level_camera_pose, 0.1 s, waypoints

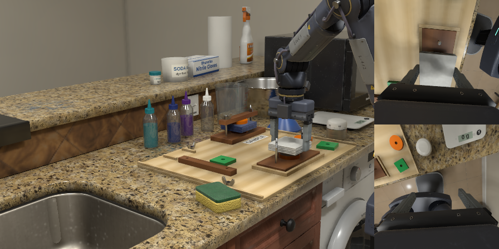R 584 222 1417, 0 100 0, 79 0 61, 110. L 266 371 1241, 0 100 0, 75 0 -66, 83. Base. Camera 1347, -1 24 97, 100 2 0
R646556604500600500579500561110 L567593560500600500575500434083 B500500500

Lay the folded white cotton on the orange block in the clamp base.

L567593560500600500575500434073
